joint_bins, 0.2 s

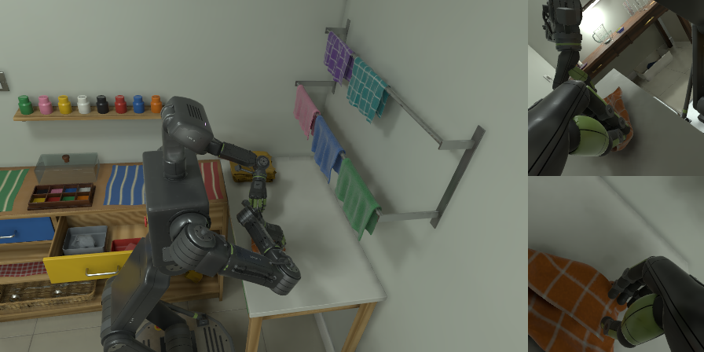R joints 58 8 -96 105 17 -96 98, 391 67 223, 6 0 -100, 100 0 6, 24, tips 15 27 124, 21 67 125, 4 66 125, -13 67 121, -28 70 109. L joints 40 58 -60 79 130 -84 -107, 362 260 231, -14 -38 -92, 31 86 -40, 0, tips 14 -44 124, 23 -47 125, 4 -51 127, -13 -47 122, -27 -49 109. Torso joints 473. Base. Camera -48 -923 1383, 28 75 -60, 95 -28 10

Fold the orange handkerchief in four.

122 126 126 120 123 132 131 64 128 128 128 128 128 128 128 128 128 128 128 128 128 128 128 128 128 128 128 128 128 128 0 128 128 128 128 128 128 128 128 128 128 128 128 128 128 128 128 128 128 128
